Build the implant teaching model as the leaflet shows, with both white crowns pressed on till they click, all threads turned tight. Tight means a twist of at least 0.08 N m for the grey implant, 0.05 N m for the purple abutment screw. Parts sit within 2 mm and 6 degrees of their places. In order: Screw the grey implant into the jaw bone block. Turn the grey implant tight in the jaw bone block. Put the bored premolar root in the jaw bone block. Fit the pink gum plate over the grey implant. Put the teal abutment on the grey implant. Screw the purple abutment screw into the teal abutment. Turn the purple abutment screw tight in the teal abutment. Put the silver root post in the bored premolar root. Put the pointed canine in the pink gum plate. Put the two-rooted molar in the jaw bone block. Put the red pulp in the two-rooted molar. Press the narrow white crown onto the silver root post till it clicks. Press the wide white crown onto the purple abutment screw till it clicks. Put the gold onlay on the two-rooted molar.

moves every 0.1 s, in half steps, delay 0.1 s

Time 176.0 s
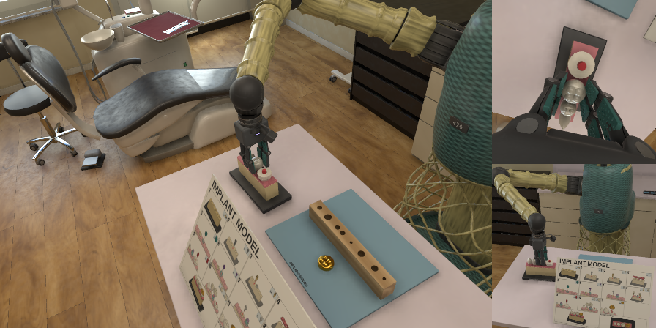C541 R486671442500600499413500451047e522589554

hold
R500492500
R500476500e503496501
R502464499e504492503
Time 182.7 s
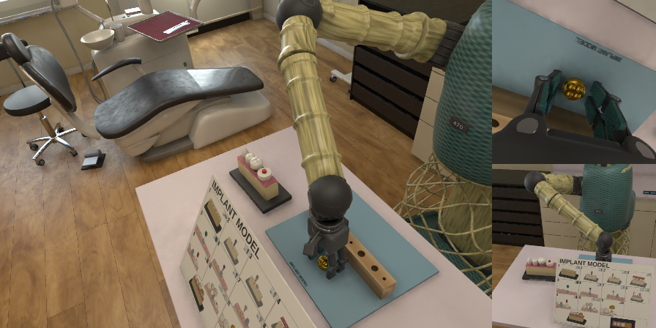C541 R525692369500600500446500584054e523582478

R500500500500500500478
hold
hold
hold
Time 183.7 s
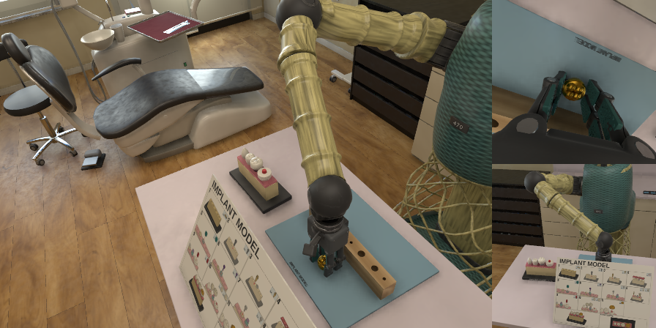C541 R525692369500600500446500584038e523582478

hold
hold
R500486500
R498472505500496500500
R489462523500484500500
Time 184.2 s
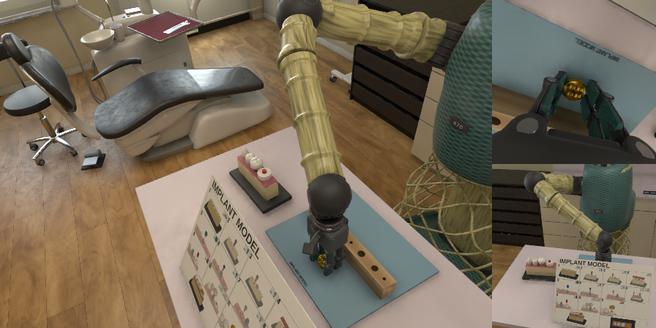C541 R525689370500600500445500584038e523581479

R478458542500472500500e489492555
R466460566500456500500e482498580
R454464583502444499500e481502597
R450462592502436499500e484506606
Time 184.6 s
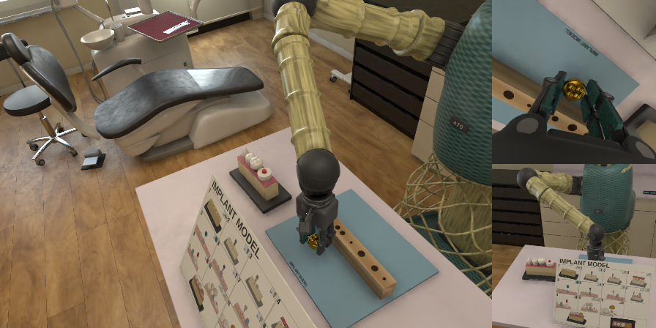C541 R518680383500600500422500562038e520579496

R450462596502432499500e488508606
R448460597502432499500e493508608
R448460597502432499500e497510606
R448462597502432499500e502512604
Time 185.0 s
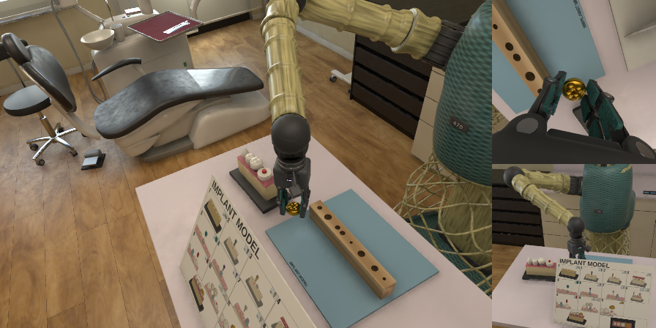C541 R506672405500600500401500514038e518582520

R448460597500434500500e507512599
R450462592500436500500e509516594
R455466585503440501500e510514580
R464476567503452501500
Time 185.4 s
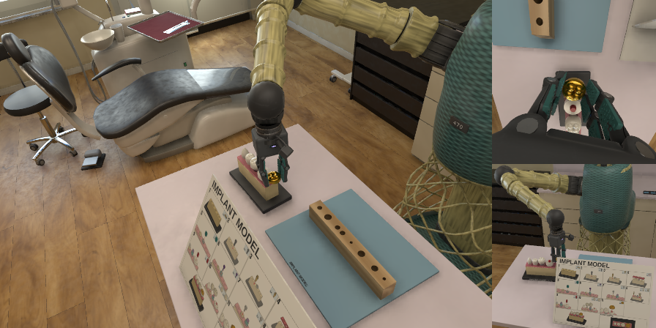C541 R495663425500600499406500466038e520585542

R472486547502466499500
R485502528502480499500
R495516512500490500500
R499514503
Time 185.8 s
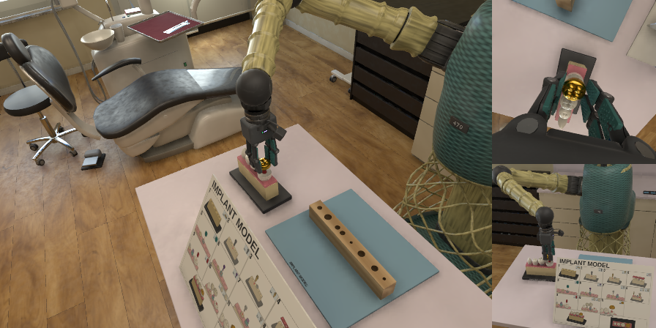C541 R491663433500600500414500449038e521587548

hold
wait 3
R501500497
hold
hold
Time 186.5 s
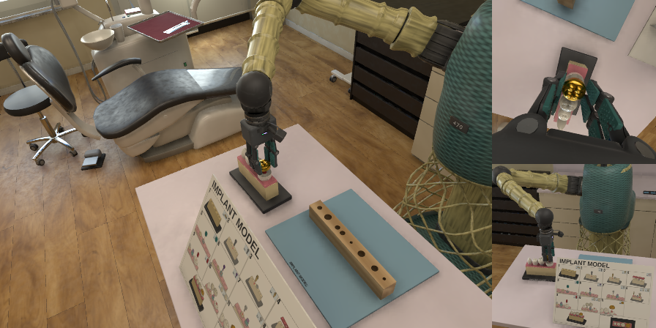C541 R491664433500600500414500449038e521587548

hold
R499510498
R499520498
R500526500e495514498
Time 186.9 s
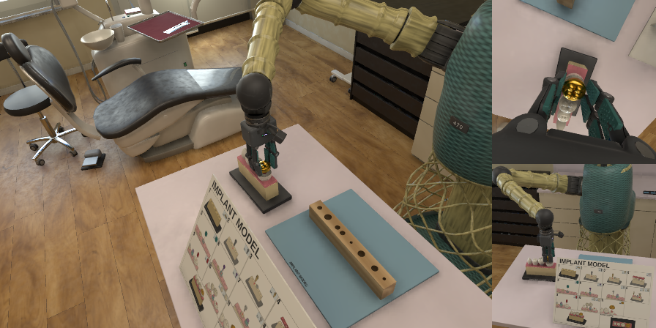C541 R491666432500600500414500449038e521587547

R503522501501502502500e496512500
R502512499e497506499
R502504499500500500500
hold
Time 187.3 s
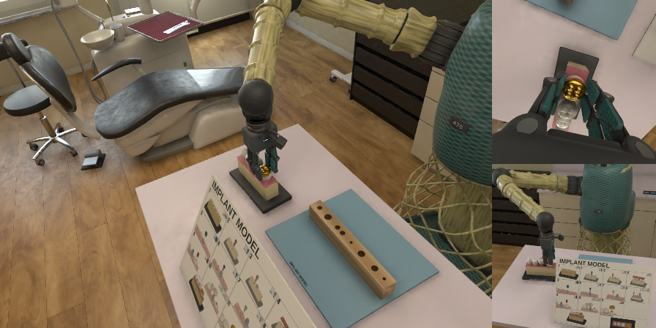C541 R491669433500600500413500450038e520589547

R500502500
R500502500500500500510
hold
hold
hold
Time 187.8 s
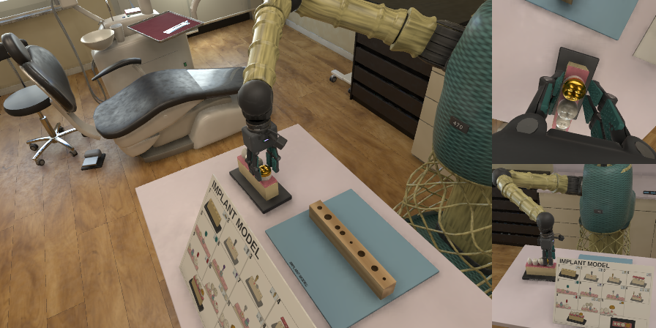C541 R491670433500600500413500450048e520589547

hold
R500488500
R500472500
R504450500
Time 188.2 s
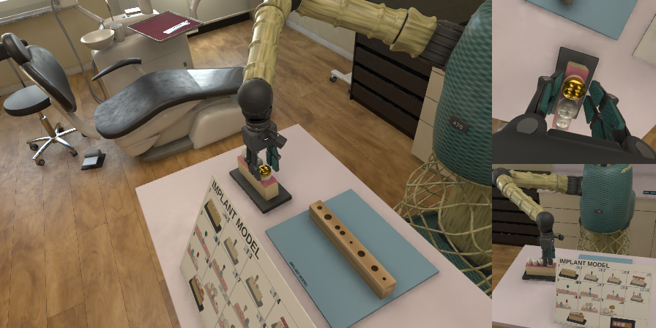C541 R491667433500600500413500450048e521588548

R510434502497500504532e513476513
R523432511493500512500e520478537
R537440522490500521500
R549446527486500525500
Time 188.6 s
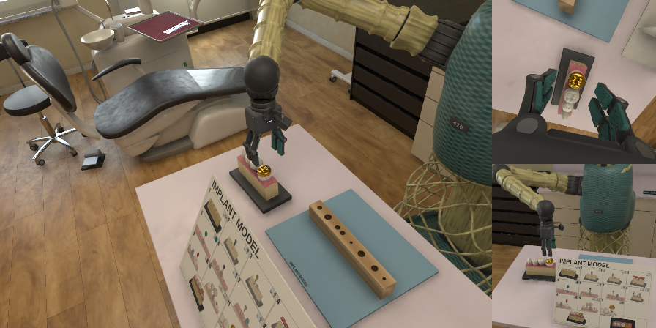C541 R496653435491599495414490450080e525582555

R554450527485500528500
R554456527486500527500e537488566
R548460525487500524500
R534470519490500516500
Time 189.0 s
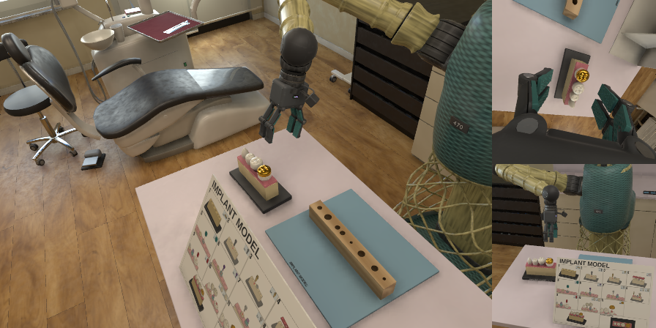C541 R507643441471594484418467453080e534578570

R521480512494500510500
R510492502
R504498498
hold
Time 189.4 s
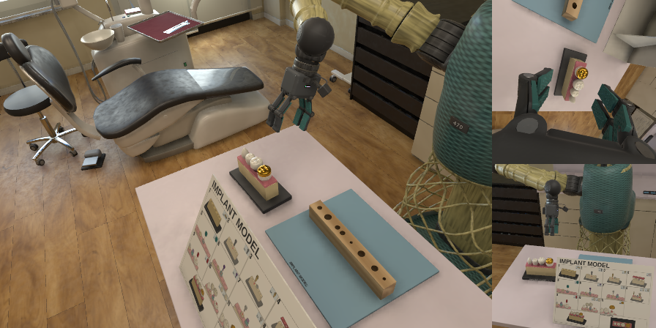C541 R510640443466592482420462454080e536578573

hold
hold
hold
hold
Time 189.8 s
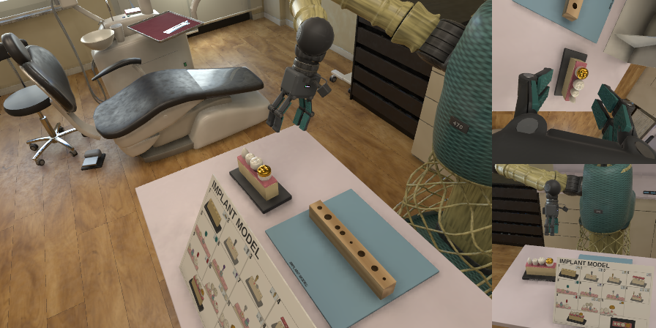C541 R510640443467592482420462454080e536578573

hold
hold
hold
hold
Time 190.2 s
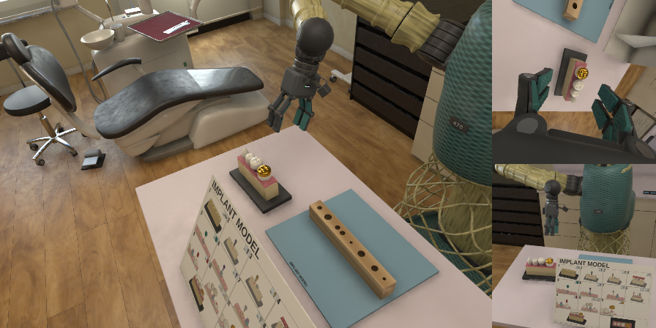C541 R510640443467592482420462454080e536578573

done
